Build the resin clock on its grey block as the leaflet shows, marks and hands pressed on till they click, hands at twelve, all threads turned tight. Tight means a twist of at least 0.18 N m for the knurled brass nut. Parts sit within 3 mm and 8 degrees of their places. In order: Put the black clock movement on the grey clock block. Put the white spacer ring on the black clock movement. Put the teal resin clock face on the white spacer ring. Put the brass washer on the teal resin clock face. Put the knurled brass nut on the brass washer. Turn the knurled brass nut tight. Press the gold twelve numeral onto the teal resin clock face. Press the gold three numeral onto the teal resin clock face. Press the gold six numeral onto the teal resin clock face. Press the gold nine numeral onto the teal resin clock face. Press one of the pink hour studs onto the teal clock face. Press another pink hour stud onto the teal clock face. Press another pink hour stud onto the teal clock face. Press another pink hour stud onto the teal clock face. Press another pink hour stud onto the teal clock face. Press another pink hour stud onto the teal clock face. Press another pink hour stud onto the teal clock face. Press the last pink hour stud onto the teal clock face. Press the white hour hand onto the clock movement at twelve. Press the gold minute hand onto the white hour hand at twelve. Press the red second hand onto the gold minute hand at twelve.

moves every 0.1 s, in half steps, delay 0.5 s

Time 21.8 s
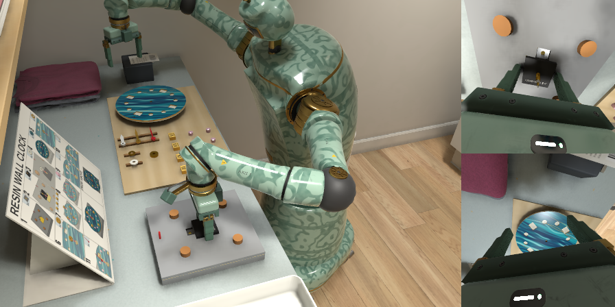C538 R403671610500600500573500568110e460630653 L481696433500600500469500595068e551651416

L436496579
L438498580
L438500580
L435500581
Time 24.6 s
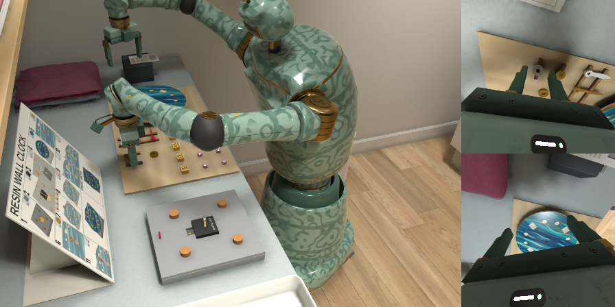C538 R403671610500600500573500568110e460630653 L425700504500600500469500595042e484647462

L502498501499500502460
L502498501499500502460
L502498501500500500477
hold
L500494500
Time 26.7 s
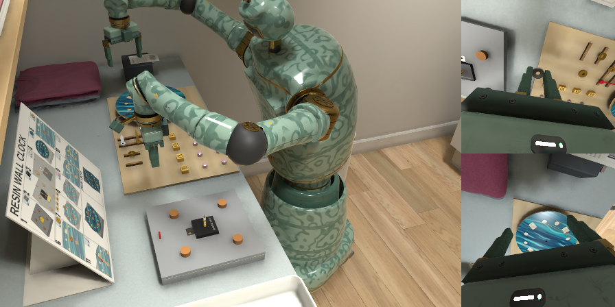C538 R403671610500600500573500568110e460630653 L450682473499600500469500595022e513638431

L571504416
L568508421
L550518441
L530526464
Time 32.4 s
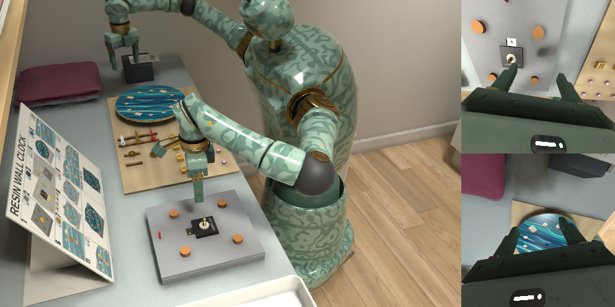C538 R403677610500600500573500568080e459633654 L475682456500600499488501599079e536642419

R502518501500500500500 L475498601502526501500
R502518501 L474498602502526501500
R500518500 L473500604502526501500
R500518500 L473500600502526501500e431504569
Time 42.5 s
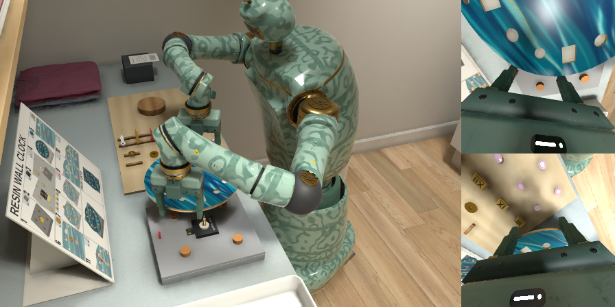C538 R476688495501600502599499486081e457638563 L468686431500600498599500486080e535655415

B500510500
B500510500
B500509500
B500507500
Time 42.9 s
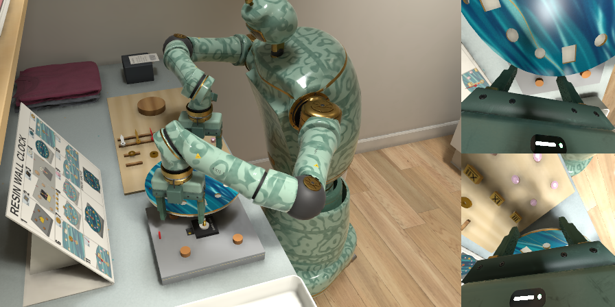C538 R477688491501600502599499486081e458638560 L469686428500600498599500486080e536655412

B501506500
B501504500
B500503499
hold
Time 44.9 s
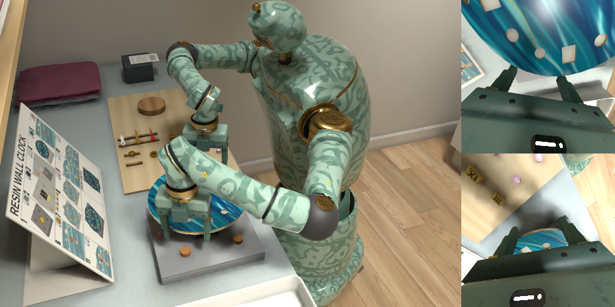C538 R481688477501600502599499486081e462638545 L473686413500600498599500486080e540655397

B500505500
B500503500
hold
B500501500
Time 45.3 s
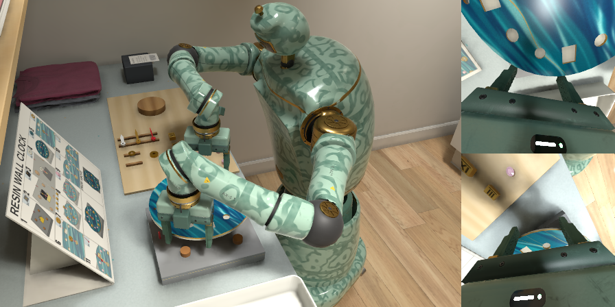C538 R482688473501600502599499486081e463638541 L474686409500600498599500486080e541655393

B501503500
B501506500
B500508500
B500508500
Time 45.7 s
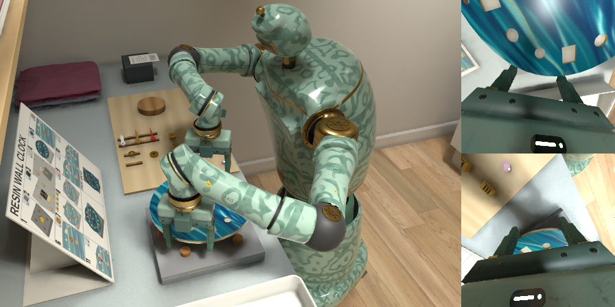C538 R483688471501600502599499486081e464638540 L475686408500600498599500486080e541655392

B500508499
B500508499
B500507500
hold
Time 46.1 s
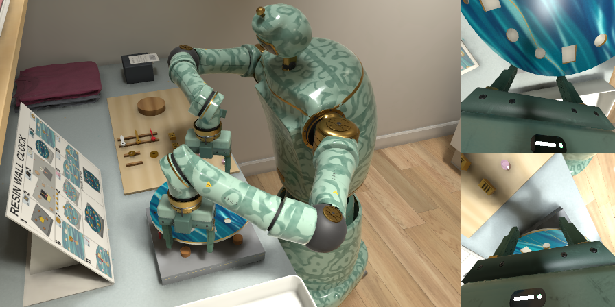C538 R483688469501600502599499486081e464638537 L475686406500600498599500486080e542655390

hold
hold
hold
hold
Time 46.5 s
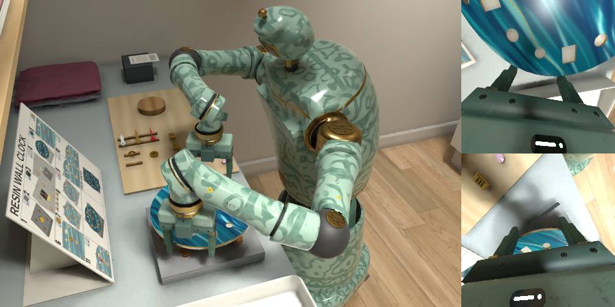C538 R484688466501600502599499486081e465638534 L476686403500600498599500486080e543655387

hold
R501500489496496502500 L504504514506496501500
R500510488495494504500 L506512513506494501500
R500514488 L506514513
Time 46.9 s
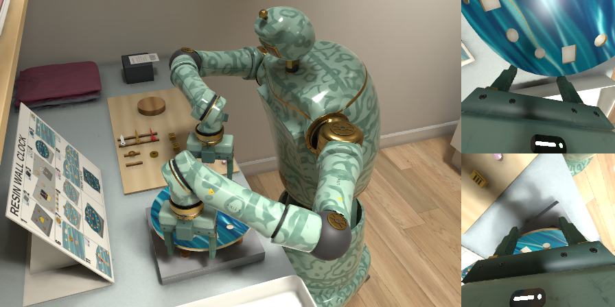C538 R484688466501600502599499486081e465638534 L476686402500600498599500486080e543655387

R500514491 L503514515
R500512491 L500514516
R501512489 L500514516
R501512489 L501514514
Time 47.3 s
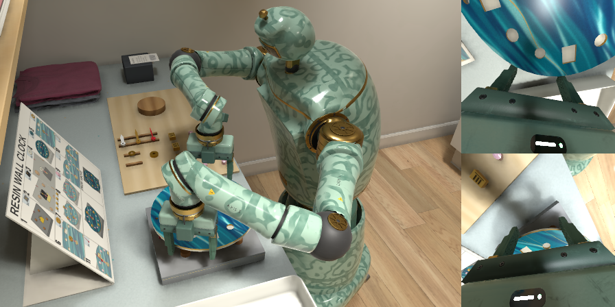C538 R484688466501600502599499486081e466638534 L476686402500600498599500486080e543655386

R501512489 L501512514
R500508491 L500510516
R500506491 L502508517
R500504491 L500506516
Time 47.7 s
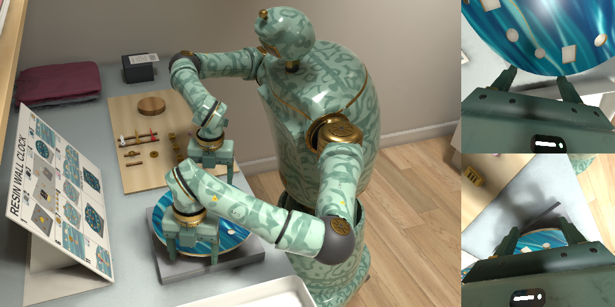C538 R484692466500600502599500487081e465640534 L477690402499600499599501487080e545657386

R501504489 L500504516
R501504489 L500504516
R501504489 L500506516
R500504491 L500506516
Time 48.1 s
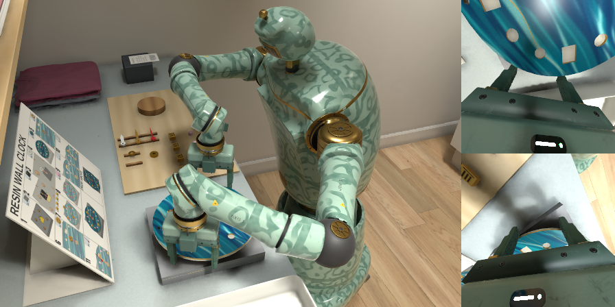C538 R484695466500600502599500487081e464642534 L477694402499600499599501487080e545659386

R499504490 L500504516
hold
R501498489 L501498514
hold
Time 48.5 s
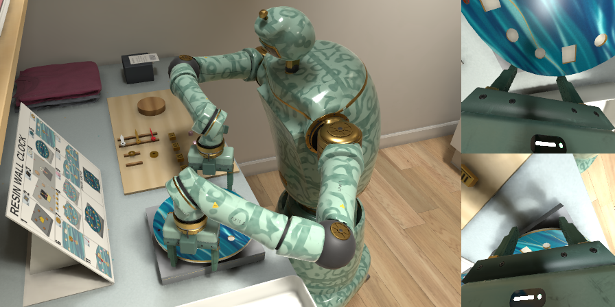C538 R484697466500600502599500487081e464643534 L477695402499600499599501487080e546660386

hold
R501494498 L500498509
R502494508 L498498499
R503496511 L499496493
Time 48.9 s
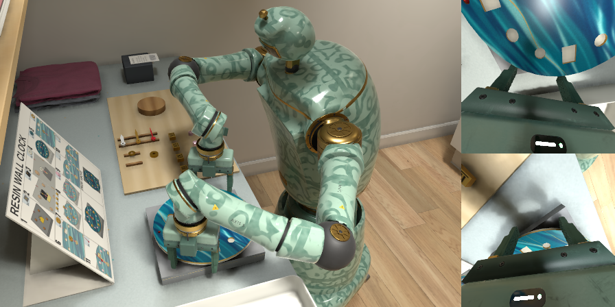C538 R484699466500600502599500488081e464644534 L477697402499600499599501488080e546661386

R502496513 L499494490
R501484510 L499484493
R501468505 L500468496
R502446504 L501444498
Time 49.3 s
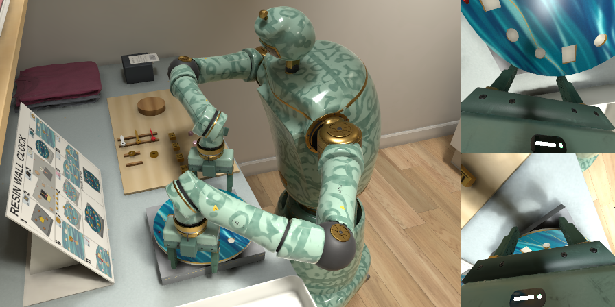C538 R484698466500600501599500488080e463644535 L477697402499600500599501488079e546661386

R501430503 L500430500
R501434503 L500434500
R502446501 L500446500e498460503
R502470501 L502470501
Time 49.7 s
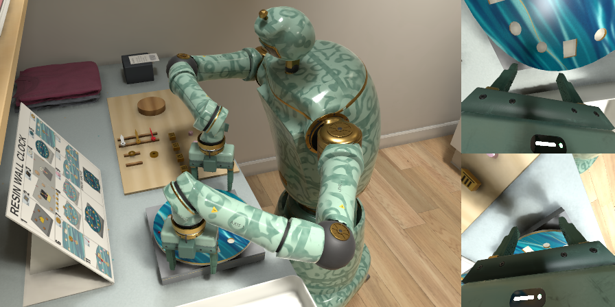C538 R484696468500600500599500489080e463643536 L476695400499600501599501488079e545660386

R502490501 L502488501
hold
hold
B500499500
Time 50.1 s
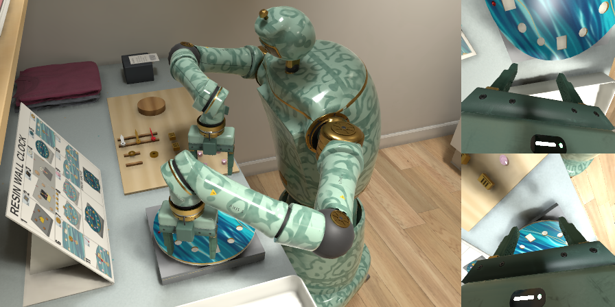C538 R484683468500600500599500488080e464635537 L476681400499600501599501488079e544653386

B499491500
B499477500
R499498506500500500500 B498463501
B497453501
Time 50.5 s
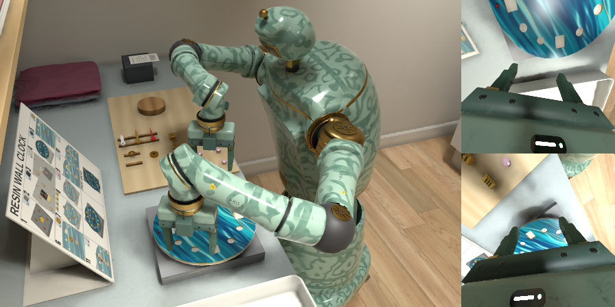C538 R484680468500600500599500489080e465632537 L476679400500600501599500488079e543650387

B496448501
B497449501
B497456500
B498467500
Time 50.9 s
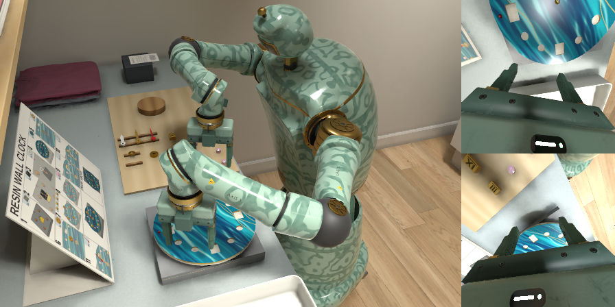C538 R482680477500600501599500489080e463632546 L474679409499600501599501489079e541650396

B499484500
hold
hold
hold
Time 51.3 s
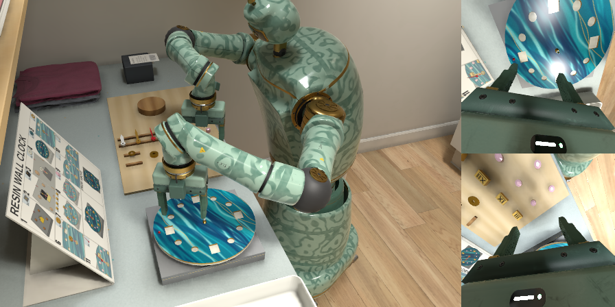C538 R477680498500600500599500489080e458632567 L469679430500600500599500489079e536650417

hold
hold
hold
R490496526 L488500525500482500461
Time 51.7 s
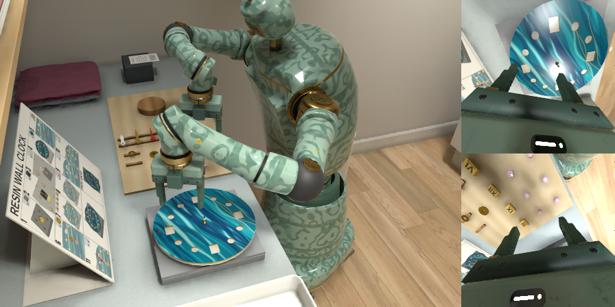C538 R476680502500600501599500489080e457632571 L468679433500600501599501489079e536650421

R476494553 L471500555500464500500
R464492574 L456500576498450499500
R458490584 L451502585498440499500
R455488590 L449502588499436502500
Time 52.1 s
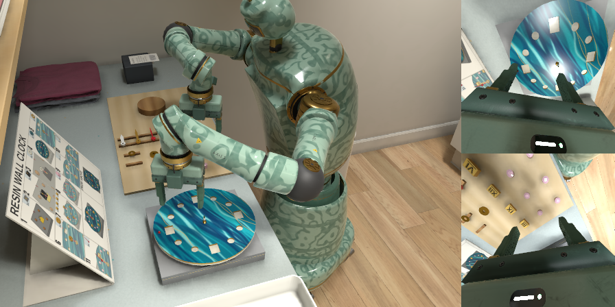C538 R476680502500600501599500489080e457632571 L468679434500600501599501489079e535650421

R456488592 L447500592499434502500
R456490592 L447500592500434500500
R456490592502500501500 L447502592500434500500
R456490592 L448502590499436502500
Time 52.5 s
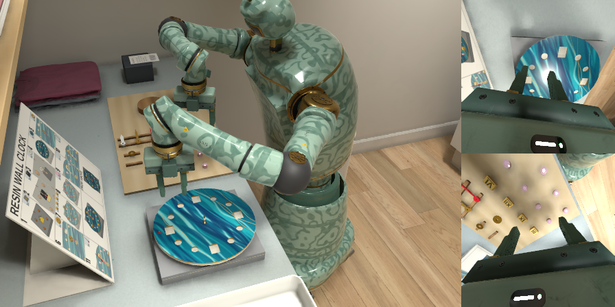C538 R469679516500600500599500489080e450631585 L460680448500600500597500524040e525646425

R456490592 L449500593499436502500
R456490592 L449500593499436502500
R456490592 L447502592499436502500
R457490591502500501500 L445502591501436503500
